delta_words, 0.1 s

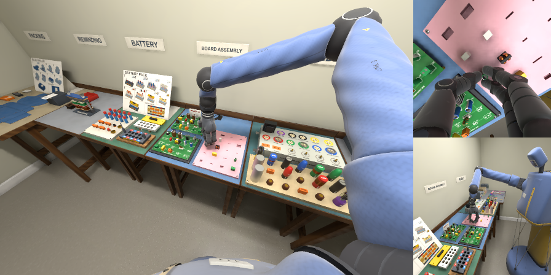R 5 560 563, 0 100 -1, 43 -1 -90, 0, tips 0 -12 177, 15 9 179, -15 9 179. Base. Head -7 43. Camera 1424, 0 69 73, 100 0 0

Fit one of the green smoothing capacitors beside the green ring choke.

R left 12 up 17 near 5t500501499i500499499m500499500 B500500500 E501500
